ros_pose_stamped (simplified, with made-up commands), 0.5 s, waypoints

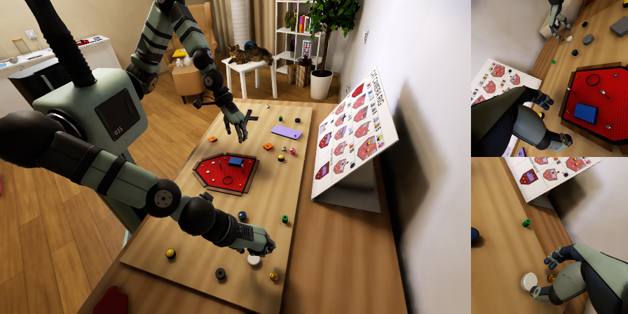R 646 -239 68, 0 -1 -100, 93 36 0, 42, tips 13 12 104, 20 67 105, 5 67 105, -9 34 55. L 483 119 124, 0 0 -100, -87 50 0, 56, tips 13 -5 105, 20 -73 105, 5 -74 106, -8 -34 55. Base. Camera 743 -467 590, -32 68 -66, 94 32 -11
right_pose: {position: {x: 0.6460, y: -0.2385, z: 0.0678}, orientation: {x: 0.567, y: 0.824, z: -0.003, w: 0.002}}
right_gripper: {position: 0.0418}
right_thumb: {thumb_x: 0.0127, thumb_y: 0.0125, thumb_z: 0.1045}
right_index: {index_x: 0.0198, index_y: 0.0668, index_z: 0.1054}
right_middle: {middle_x: 0.0052, middle_y: 0.0669, middle_z: 0.1049}
right_ring: {ring_x: -0.0085, ring_y: 0.0338, ring_z: 0.0554}
left_pose: {position: {x: 0.4832, y: 0.1194, z: 0.1242}, orientation: {x: 0.500, y: -0.866, z: -0.002, w: 0.000}}
left_gripper: {position: 0.0562}
left_thumb: {thumb_x: 0.0129, thumb_y: -0.0047, thumb_z: 0.1045}
left_index: {index_x: 0.0199, index_y: -0.0734, index_z: 0.1054}
left_middle: {middle_x: 0.0052, middle_y: -0.0735, middle_z: 0.1056}
left_ring: {ring_x: -0.0084, ring_y: -0.0342, ring_z: 0.0550}
base: {forward: 0.0000, left: 0.0000, turn_left: 0.000}

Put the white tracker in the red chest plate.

right_pose: {position: {x: 0.6461, y: -0.2427, z: 0.0300}, orientation: {x: 0.567, y: 0.824, z: 0.002, w: -0.002}}
right_gripper: {position: 0.0332}
right_thumb: {thumb_x: 0.0127, thumb_y: 0.0184, thumb_z: 0.1045}
right_index: {index_x: 0.0198, index_y: 0.0618, index_z: 0.1054}
right_middle: {middle_x: 0.0052, middle_y: 0.0619, middle_z: 0.1050}
right_ring: {ring_x: -0.0085, ring_y: 0.0340, ring_z: 0.0559}
left_pose: {position: {x: 0.4828, y: 0.1194, z: 0.1246}, orientation: {x: 0.500, y: -0.866, z: -0.002, w: 0.000}}
left_gripper: {position: 0.0561}
left_thumb: {thumb_x: 0.0129, thumb_y: -0.0050, thumb_z: 0.1045}
left_index: {index_x: 0.0199, index_y: -0.0735, index_z: 0.1054}
left_middle: {middle_x: 0.0052, middle_y: -0.0737, middle_z: 0.1057}
left_ring: {ring_x: -0.0083, ring_y: -0.0342, ring_z: 0.0551}
